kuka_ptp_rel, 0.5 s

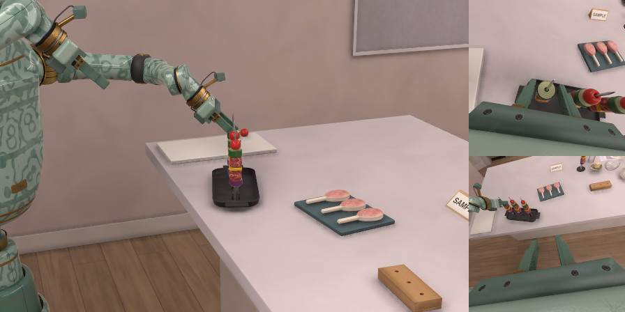R joints 113 46 -72 103 -107 86 -11, 525 -125 391, 48 52 -70, 74 -68 1, 34. L joints 79 58 -72 103 68 -94 -80, 603 382 149, 63 31 -71, 44 -90 0, 43. Torso joints 346. Base. Camera 1447 -1416 734, -40 86 -32, 91 42 -1

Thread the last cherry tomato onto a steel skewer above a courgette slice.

R: PTP_REL {A1 0.03, A2 0.00, A3 0.01, A4 0.06, A5 -0.01, A6 0.01, A7 0.05}
L: PTP_REL {A1 0.57, A2 2.85, A3 0.29, A4 7.22, A5 3.25, A6 -5.50, A7 5.37}
L: GRIP(43.0)
